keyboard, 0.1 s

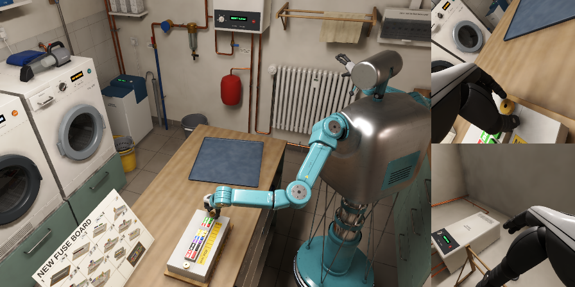R 691 720 1732, -29 22 93, -39 -91 10, 96, tips 15 -12 123, 21 106 124, 4 106 125. L -45 1080 973, 0 100 0, 60 0 -80, 23, tips 15 -21 124, 15 -74 125, 7 -44 68. Base. Camera 2014, -2 58 81, 100 3 0

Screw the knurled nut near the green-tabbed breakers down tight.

L> z3 thumb 0 -1 0 middle 0 1 2
